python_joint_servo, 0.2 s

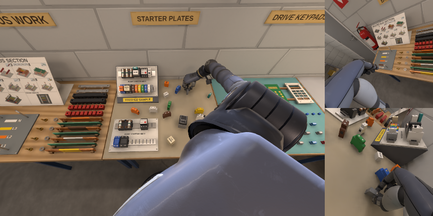R joints 7 53 0 47 96 -68 -93, 408 -590 33, 0 0 -100, 73 68 0, 1, tips 15 35 125, 16 57 126, 6 44 73, -10 40 65, -21 39 59. L joints 43 60 -10 118 62 -101 30, 494 359 431, 0 0 -100, -100 0 0, 96, tips 15 12 123, 21 -106 124, 4 -106 125, -13 -107 122, -28 -104 102. Torso joints 911. Base. Head -44 57. Camera 100 -48 728, 39 -37 -84, -69 -72 0
right.servo_j([0.124, 0.927, 0.004, 0.814, 1.677, -1.191, -1.617])
right.gripper.move(0.001)
right.move_thumb(0.015, 0.035, 0.125)
right.move_index(0.016, 0.057, 0.126)
right.move_middle(0.006, 0.044, 0.073)
right.move_ring(-0.010, 0.040, 0.065)
right.move_little(-0.021, 0.039, 0.059)
left.servo_j([0.751, 1.049, -0.183, 2.055, 1.081, -1.757, 0.516])
left.gripper.move(0.096)
left.move_thumb(0.015, 0.012, 0.123)
left.move_index(0.021, -0.106, 0.124)
left.move_middle(0.004, -0.106, 0.125)
left.move_ring(-0.013, -0.107, 0.122)
left.move_little(-0.028, -0.104, 0.102)
torso.move(0.911)
base.move(0.000, 0.000, 0.000)
head.move(-0.768, 1.003)

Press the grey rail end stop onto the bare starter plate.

right.servo_j([0.122, 0.927, 0.005, 0.815, 1.677, -1.191, -1.616])
right.gripper.move(0.000)
right.move_thumb(0.017, 0.053, 0.118)
right.move_index(0.019, 0.040, 0.119)
right.move_middle(0.006, 0.044, 0.071)
right.move_ring(-0.010, 0.040, 0.063)
right.move_little(-0.021, 0.039, 0.057)
left.servo_j([0.751, 1.049, -0.182, 2.056, 1.081, -1.757, 0.517])
